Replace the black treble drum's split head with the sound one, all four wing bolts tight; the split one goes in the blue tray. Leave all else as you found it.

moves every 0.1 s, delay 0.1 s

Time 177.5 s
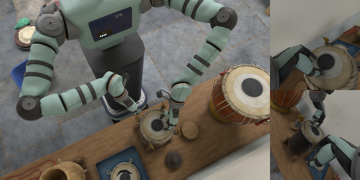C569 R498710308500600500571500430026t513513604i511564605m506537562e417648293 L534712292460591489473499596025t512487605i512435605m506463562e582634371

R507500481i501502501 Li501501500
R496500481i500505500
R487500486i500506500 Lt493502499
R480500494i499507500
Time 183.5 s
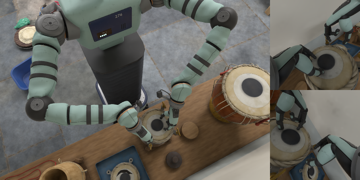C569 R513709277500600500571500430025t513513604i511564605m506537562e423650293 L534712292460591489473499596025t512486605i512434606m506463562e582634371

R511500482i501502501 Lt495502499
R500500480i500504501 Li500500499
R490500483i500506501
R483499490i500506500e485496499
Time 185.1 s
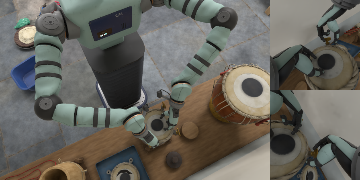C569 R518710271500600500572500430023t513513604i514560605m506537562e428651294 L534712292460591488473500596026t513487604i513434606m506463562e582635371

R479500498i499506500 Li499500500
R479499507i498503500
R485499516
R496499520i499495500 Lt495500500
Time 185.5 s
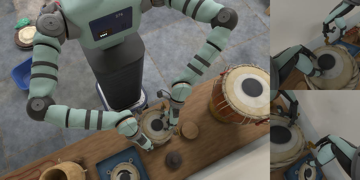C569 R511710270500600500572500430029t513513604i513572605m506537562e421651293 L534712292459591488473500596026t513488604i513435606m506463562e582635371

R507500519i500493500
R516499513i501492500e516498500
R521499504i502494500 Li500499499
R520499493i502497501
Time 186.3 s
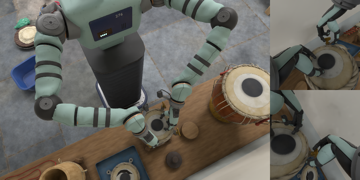C569 R518710272500600500572500430023t513513604i514560605m506537562e428651293 L534712292459591489473499596025t513487604i513434605m506463562e582634371

R491499496i498506500
R496498500i498505500 L499501501
R501497501 L499491501
R503491502i497502500 L498480504500501498500i499500500
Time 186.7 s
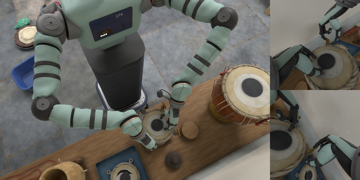C569 R516710270500600500572500430026t513513604i514566606m506537562e426651293 L534712293460591489473500596025t513486605i513434605m506463562e582634371

R501482503 L496472512501503493500t501500500
R499482507502501497500i500499500 L494475524502506485500t504500500
R501491514505503493500i501498500 L491486537504510477500i501500500e486465500
R504498521510506488500i501498500 L491495544505510475500e484469498
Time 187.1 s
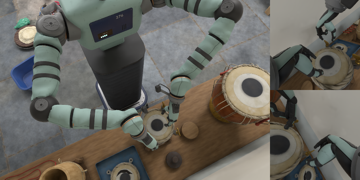C569 R517705270501600501571500430027t513513604i512568606m506537562e425648293 L534704295467594491476501597026t509487604i512434605m506463562e581623374

R505502529515509483500 L493499542505508480500
R506506530516510482500 L495500535504505487500
R505511524513508485500 L496500526
R503516515508504491500 L498500516501501499500
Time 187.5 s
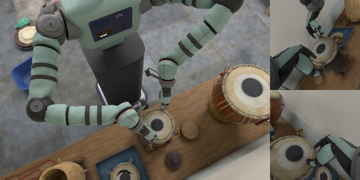C569 R520705282525595519562499421026t513513604i513566606m506537562e420654293 L531702315499600499489501599026t512487604i513434605m506463562e577613375

R502518507503501496500
R501515503
R500510502
R499507501
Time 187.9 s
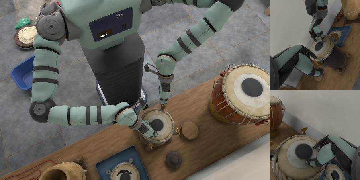C569 R521712286534591524559500419026t513512604i513566606m506537562e418662294 L531702319500600500490500600026t512487604i513434605m506463562e577613376

L500499501
hold
Rt498500501i499499500
Ri499498500
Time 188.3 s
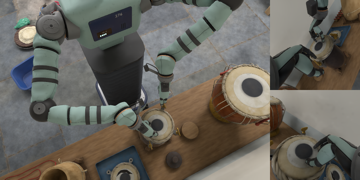C569 R521712286535591524559499419026t514513604i513567606m506537562e418662295 L531702319500600500490500600026t512487604i513434605m506463562e577613376

hold
hold
R500507502500501500500t497500500i499499499
hold
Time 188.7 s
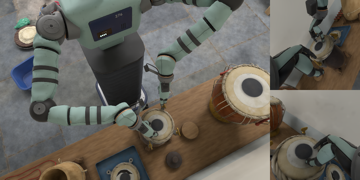C569 R521712286534591525559500419026t514513605i513566606m506537562e418662294 L531702319500600500490500600026t512487604i513434605m506463562e577613376

L501500500
Ri499499500
hold
Rt496500500 L500500501
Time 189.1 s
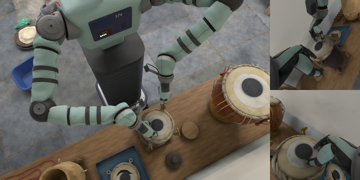C569 R521712286535590525558500419026t514513604i512565605m506537562e418662294 L531703319500600500490500600026t512487604i513434605m506463562e578613376

L501507501
L501515500
L500514502
Ri500499501 L498509505
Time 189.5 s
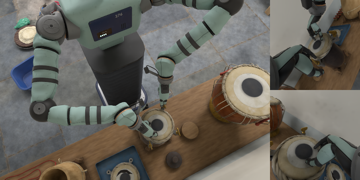C569 R521712286535590525558500419026t513513604i512565605m506537562e418662295 L531707319500600500490500600026t512487604i513434605m506463562e578616374

L499504508
L501501511
Rt496500500 L505500510
Ri501500500 L508499508
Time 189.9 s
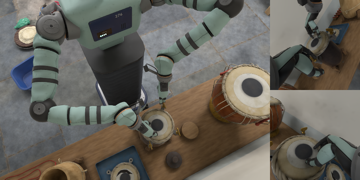C569 R521712286535590524558499419025t513513604i512565606m506537562e418662295 L531709323500600500490500600026t512487604i513434605m506463562e580619374

L510499506e506497509
Rt495500500 L512500504i499501500e506497509
Ri500501500 L516499498i499502500e504497508
Rt494499500 L517499490e503498505
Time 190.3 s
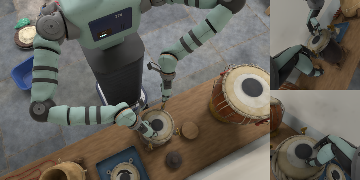C569 R521712286535590525558500419025t514513604i513565605m506537562e418662295 L535709325500600500491500600026t512487604i514434606m506463562e582618378

L511499483i498500499
L502500478
L492500481i498496500
L483499488i499494501
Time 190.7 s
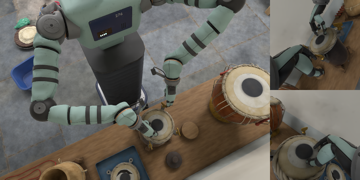C569 R521712287535590525558500419025t512514604i513566605m506537562e418662295 L538709318500600500490500600024t512487604i512438605m506463562e582618377

R499507501 L480499500i500495501
L482499511i500496500
L489499519i501499500
Ri499501500 L498499522i502502500
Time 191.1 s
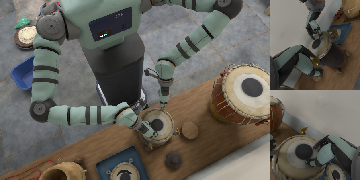C569 R521712286535590525558500419026t513513604i513565605m506537562e418662294 L531709319500600500490500599028t512487604i511429605m506463562e578619373

L508499519i502505500e510498513
L515500513i501508500e511497515
L519500502i500509500
R500507501499500501500i499500500 L520499491i500507499
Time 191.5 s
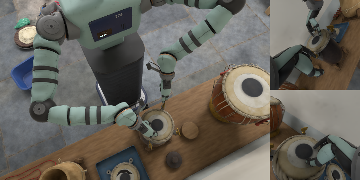C569 R521712287535590525558500419025t513514604i513566605m506537562e418662294 L535709325500600500490500600027t512487604i514433605m506463562e582618378

L512499483
Rt494497501 L504500478i499499500
L493500480i499495501
Rt495497500 L484500486i499493501
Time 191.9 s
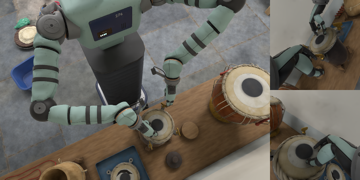C569 R521712287534590525558500419025t512514605i512566605m506537562e419662294 L539709319500600500490500600022t512487604i514442604m506463562e582618378

L481499498i499493501
Rt495497499 L482499509i500495501e492498492
R499507502 L487499518i500498500
Ri500501500 L495499522i501501500
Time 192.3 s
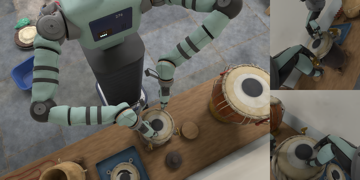C569 R521712286534590525558501419026t513512605i512565605m506537562e419662294 L532709317500600500490500599027t513487604i511432606m506463562e578618373

L506500520
L515500514i501507500
Rt494498500 L519499504i501509500
L519499493i500508499
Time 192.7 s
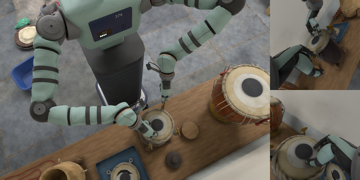C569 R521712286535590525558500419026t513513604i513566605m506537562e419662294 L534710325500600500490500600028t512487604i513429606m506463562e582619377

L513500484
Ri500499500 L505500478
L495500479i498496501
L487500485i498493501e484499482
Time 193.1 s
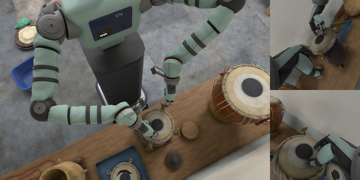C569 R521712287534590525558500419026t513514604i513567605m506537562e419662294 L539709320500600500490500600022t512487604i514442604m506463562e582618378

Ri500499500 L482500495i499492501e486498485
L480499506i500494500e492500491
Re501501500 L486498516i501496500
L494498521i502500500
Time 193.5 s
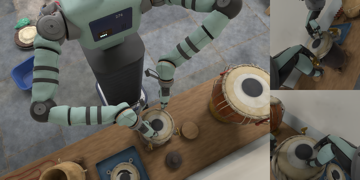C569 R521712286534590525558501419026t513512604i513565605m506537562e419662294 L532710318500600500490500599028t513487604i511431605m506463562e577618372

L505499520i502503500
L514500515i501507500
L518500506i500509500
L519499495i499508500
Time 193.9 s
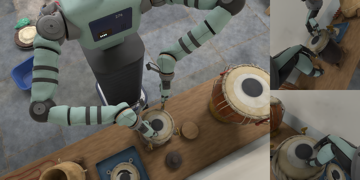C569 R521712286535590525558501419026t513513604i513566605m506537562e419661294 L534710325500600500491500600028t512487604i514431605m506463562e581618377

L515499484i499505500
L507500478i499501500
Rt494497500i500499501 L496500479i499497500
L487500484i499494501e485499482
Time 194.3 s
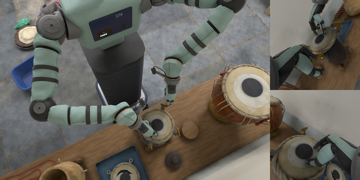C569 R521712287534590525558501419026t513513604i513566605m506537562e419661294 L539710319500600500490500600022t512487604i513441605m506463562e582618378

L481499494i499493501
L480499505i499494501
L485499514i500497500
Ri499501500 L493499520i501500500
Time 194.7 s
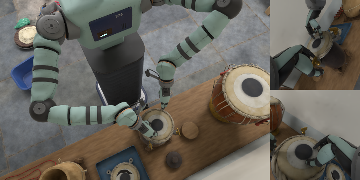C569 R521712286535590525558500419026t513512605i513564606m506537562e419661294 L532710318500600500490500599027t513487604i511431606m506463562e577618372

L503499520i502503500
L511499515i502506500
L510500507i501508499
Ri499501499 L504499501i499510499
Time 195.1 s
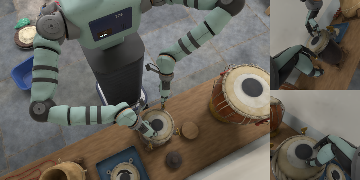C569 R521712286535590525558500419026t513513605i513565606m506537562e419661294 L533710324500600500490500600030t512487604i515427606m506463562e581618376

Rt493498500i499501499 L499498498i499511499
L497495497i498511499
L498487498
L500481498
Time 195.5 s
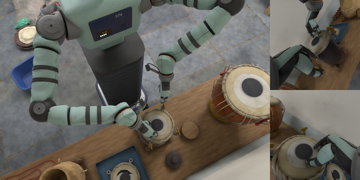C569 R521712286534590525558501419026t513513605i512566605m506537562e419661294 L532708323500600500490500600024t512487604i514438605m506463562e580618376

L503486491i499499500e494486502
Rt493498499 L507493480i499496501
L512496466i500495501
L516496456
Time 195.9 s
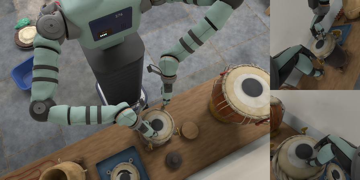C569 R521712287534590525558501419026t513513604i512566605m506537562e419661294 L535704317500600500490500600025t512487604i512437605m506463562e578613377

L517496454
L516497456
Ri500501501 L514498462e486504484
L512498469e487502487
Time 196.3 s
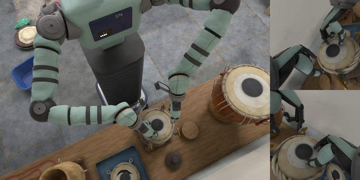C569 R521712286535590525558500419026t513513604i512565605m506537562e419661294 L542703297500600501490499600026t512487604i513434605m506463562e573614371

Ri501501501 L509498478
L506499485
L503500492
Rt493498500
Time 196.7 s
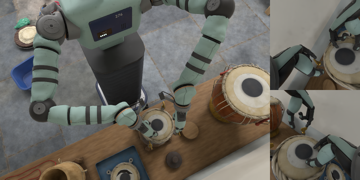C569 R521712286535590525558500418026t513513604i513565605m506537562e419661294 L545702288500600500490500600026t512487604i513434605m506463562e569615366

hold
hold
L500508501
Rt493498500 L500516501
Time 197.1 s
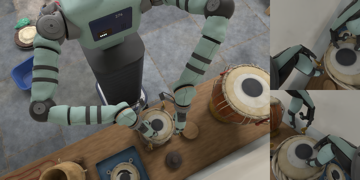C569 R521712286535590525558500419026t513513604i513566606m506537562e419661294 L545703288500600500490500600026t512487604i513434605m506463562e568615366

L499514502
L498509505
L500504508
Ri499501500 L502501511
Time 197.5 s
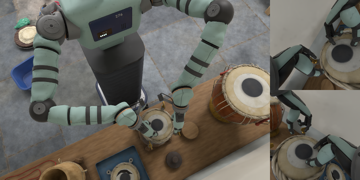C569 R521712286535590525558500419026t513513604i513565606m506537562e419661294 L545709290500600500490500600026t512487604i513434605m506463562e570619365

L505500510
L509500507
L511500505
Rt493498500 L513499502
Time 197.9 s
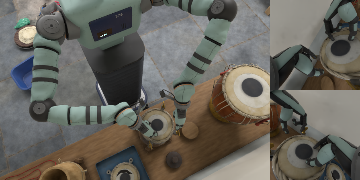C569 R521712286535590525558500419026t513513604i513566606m506537562e419661294 L548709293500600500490500600026t512487604i513434606m506463562e573619367

L515499494
L515499487
Rt493498500 L508499482i498499500e495509491
L499500479i498497500
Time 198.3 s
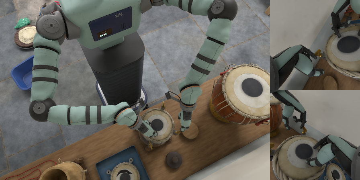C569 R521712287535590525558500419025t512514604i513566606m506537562e419661294 L553709290500600500490500600024t512487604i514438605m506463562e574620368

L489500483i498495500
Ri500500499 L481500490i499495500
Rt494498500 L480499502i500495500
L483499513i501497500
